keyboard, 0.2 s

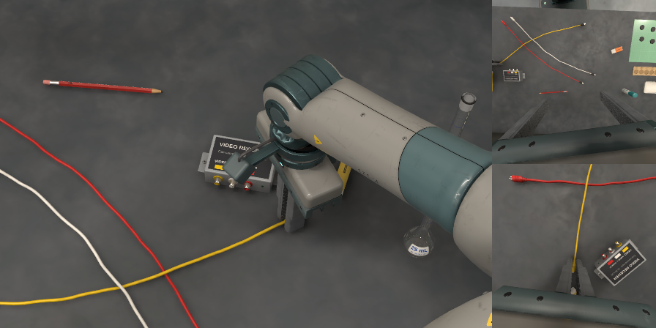R 72 937 509, 0 100 0, -44 0 90, 9. L -329 647 677, 0 100 0, -100 0 2, 128. Camera 952, 1 85 53, 100 -2 0

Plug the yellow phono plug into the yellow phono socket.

R> a6 r8 s1 q6 x9
